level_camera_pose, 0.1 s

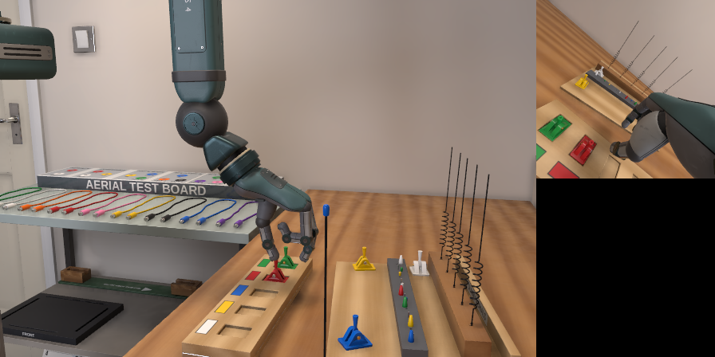R 29 263 760, 6 100 6, 96 -4 -28, 18, tips 15 24 125, 15 70 125, 6 44 74. Base. Camera 342, 0 19 98, 100 1 0
R507566440506600506596496472018t500500500i500500500m500500500 B500500500

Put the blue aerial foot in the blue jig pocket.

R513566428505600493598493482018
